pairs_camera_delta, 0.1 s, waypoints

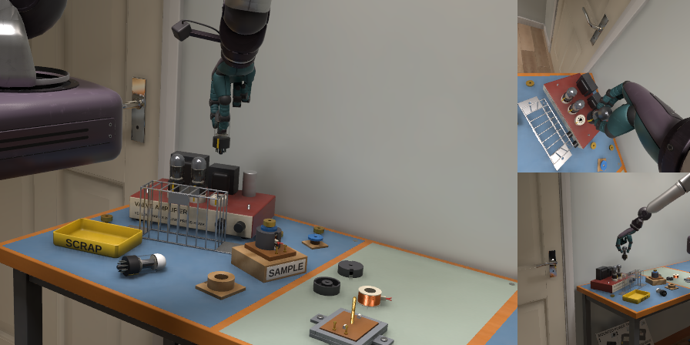R -68 -91 1352, -6 97 25, -18 -26 95, 19, tips 15 27 124, 24 61 125, 6 62 125, -11 43 56, -22 42 51. Camera 473, 7 -96 -26

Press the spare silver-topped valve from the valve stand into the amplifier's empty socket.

position x=-3 y=+56 z=+24 rotation rx=-0.2 ry=+1.2 rz=+0.4 grip=-14 thumb thumb_x=+2 thumb_y=+18 thumb_z=-5 index index_x=-1 index_y=-7 index_z=-3 middle middle_x=+0 middle_y=-9 middle_z=-3 ring ring_x=+0 ring_y=+0 ring_z=+0 little little_x=+1 little_y=-1 little_z=+2
